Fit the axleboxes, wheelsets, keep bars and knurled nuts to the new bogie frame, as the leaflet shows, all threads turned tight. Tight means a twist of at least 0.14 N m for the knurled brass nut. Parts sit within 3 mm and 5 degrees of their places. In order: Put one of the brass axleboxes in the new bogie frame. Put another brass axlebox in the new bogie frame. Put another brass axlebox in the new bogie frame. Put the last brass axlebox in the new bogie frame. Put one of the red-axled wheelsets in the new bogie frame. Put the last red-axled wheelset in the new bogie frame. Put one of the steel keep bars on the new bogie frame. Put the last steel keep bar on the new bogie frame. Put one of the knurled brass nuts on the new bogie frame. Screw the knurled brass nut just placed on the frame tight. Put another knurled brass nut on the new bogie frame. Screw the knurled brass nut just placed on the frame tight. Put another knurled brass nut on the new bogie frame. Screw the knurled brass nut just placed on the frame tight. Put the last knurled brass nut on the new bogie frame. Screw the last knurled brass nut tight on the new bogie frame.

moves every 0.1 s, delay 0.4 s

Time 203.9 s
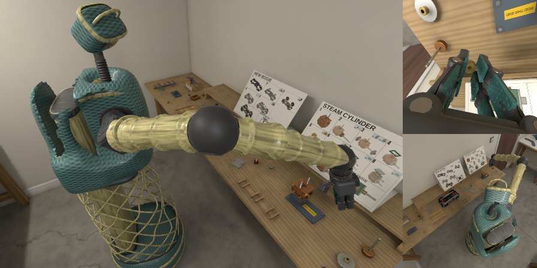C537 R630675382538592493498509600016e507567350

R475499553491470503500e503493510
R475500552492470502500e504494512
R477500551492470502500e505494514
R477500550491471502500e507495515
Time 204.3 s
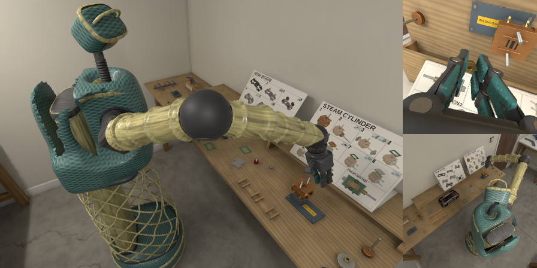C537 R619671405538592496455522586016e506561354

R477501550491471501500e507495515
R477500549492470501500e507495516
R477500549492470501500e507494517
R477500548492470500500e508496518
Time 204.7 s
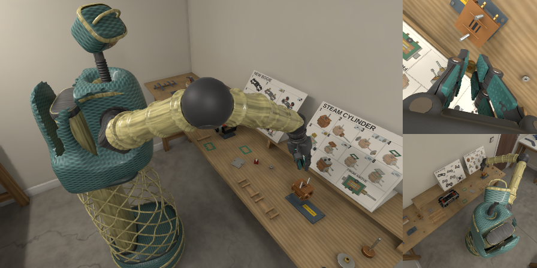C537 R608671428537593501421531553016e508558361

R477501548492470500500e508496519
R477500548493470499500e509496520
R478499547493470499500e509496521
R477500546492470499500e509498522
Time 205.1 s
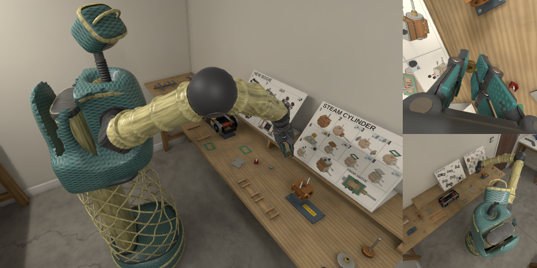C537 R597671449535593505407535508016e511555369

R477500547492470499500e509498524
R477499548493470498500e509498525
R477500548493470498500e509498526
R477500548493470498500e510500528
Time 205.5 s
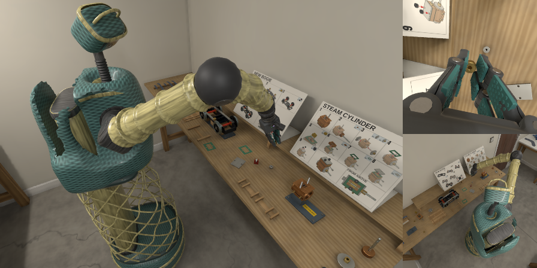C537 R587671470534594509415535461016e515553379

R477499549493470497500e509500529
R476500549494470497500e509501530
R476500549494470497500e509502531
R476499550494470496500e508502533
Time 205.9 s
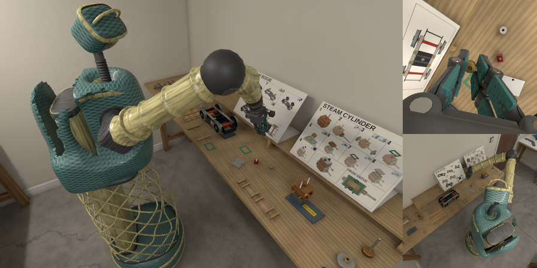C537 R576671491532594513443530423016e519552392

R476500552494470496500e508504535
R475500552494470496500e508505536
R474500553494470496500e507505537
R474500554495470495500e506506539
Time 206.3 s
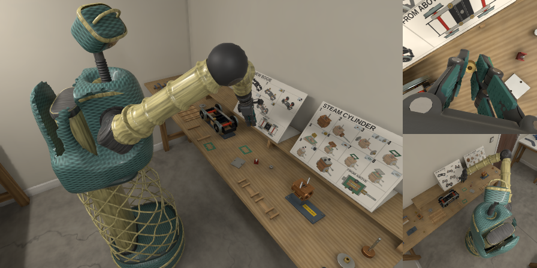C537 R565671513530594518486523404016e523552407

R474500555495470496500e505508540
R473500556494470497500e506512542
R474500554491472501500e508519544
R474501551487474506500e509526548
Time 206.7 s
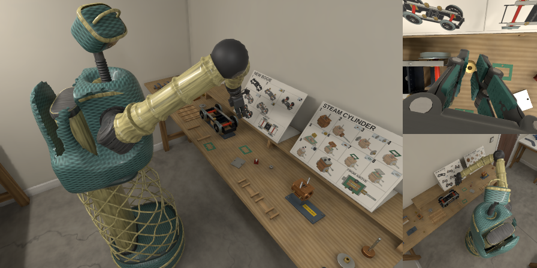C537 R554671536527594522532512406016e525554424

R475505549484476509500e509533554
R476510547484477510500e506538559
R480521538487479509500e508545549
R487532524492482506500e508543534
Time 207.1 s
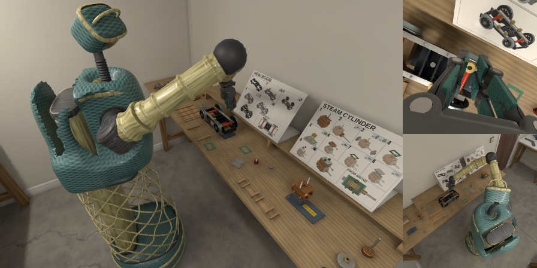C537 R542671560518596520570502429016e528562444

R494534510497489503500e505529521
R498528502e503516509
R499516500e503509502
Re501503500
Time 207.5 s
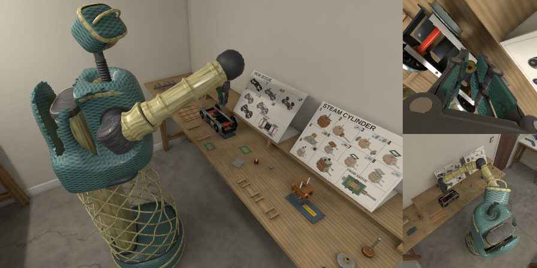C537 R532678578501600501590500456016e531580466

hold
hold
R500499499
R500500499
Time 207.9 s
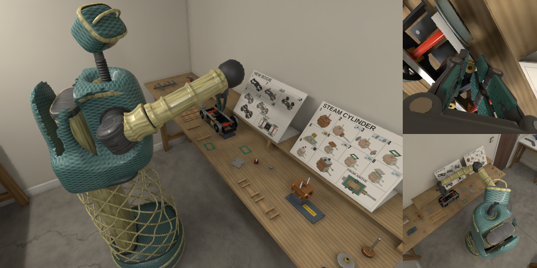C537 R531688579499600500592501462016e532585468

hold
R501501498
hold
hold
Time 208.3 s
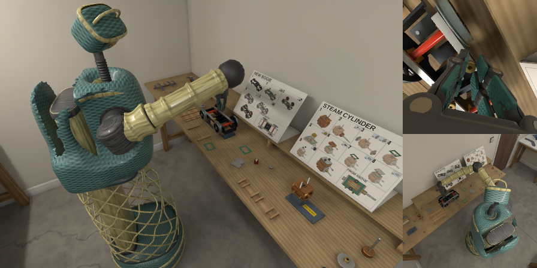C537 R531688579500600500592501462016e532585468

hold
R499501501
R498502501500499499500
R499503501
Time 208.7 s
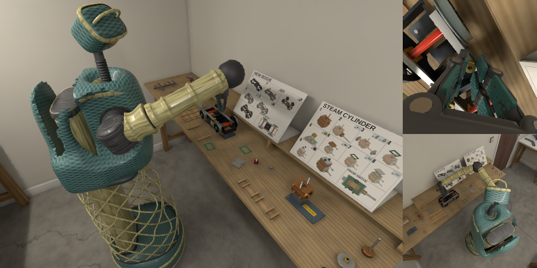C537 R532688579500600500592501462016e532585467

R499503501500500500500
R500503500
R500503500500504500500
R499502499500522500500e497495503
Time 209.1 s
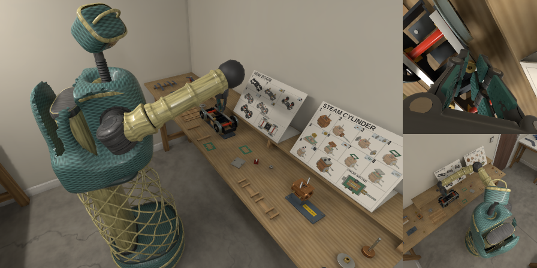C537 R531689579500600500593500463016e532585468

R500502499500542500500
R500501499500550500500e491484508
R500501499500552499500
R500501499500553499500e487481511
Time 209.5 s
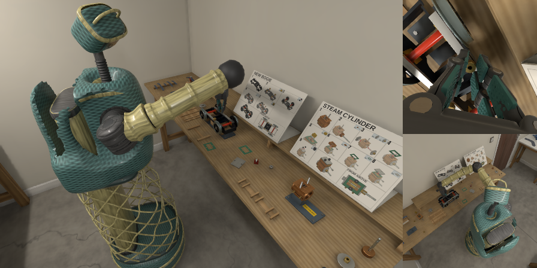C537 R531690579500600500590500456016e532585469

R500501499500554499500
R500501499500555499500
R500501499500555499500e482480515
R500501499500555499500
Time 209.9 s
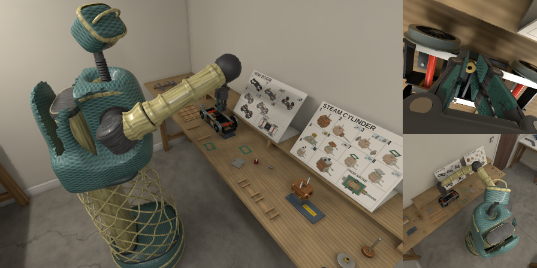C537 R531690579500600501535501406016e527577473

R500501499500554499500
R500500499500555499500
R500500499500555499500e477481519
R500500499500554499500
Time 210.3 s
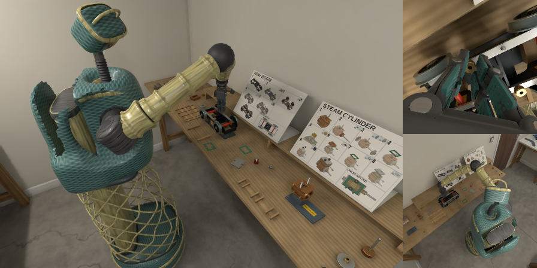C537 R531690579500600501454500411016e519568478

R500500499500554499500
R500500500500551499500
R500500500500548499500e479490517
R500499500500546499500e489495509
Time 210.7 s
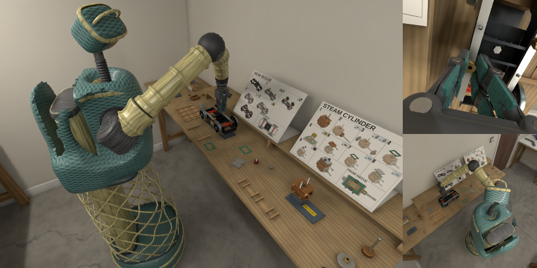C537 R531690579500600501403500475016e509560486

R500499500500545500500e496498503
R499500500500545500500e499500501
R499500500500545499500e501501499
R499500500501545499500e502501499
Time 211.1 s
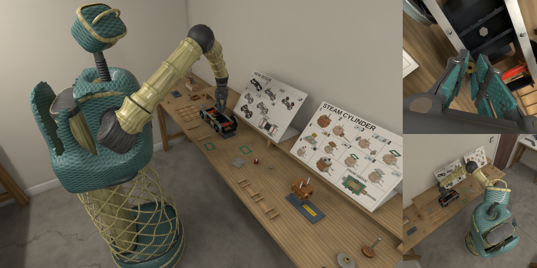C537 R531691579500600500413500549016e501555493

R499500500501545500500e501500499
R499500500501545500500e500500500
R499500500501545500500e500500500
R499500500501545500500e501500499
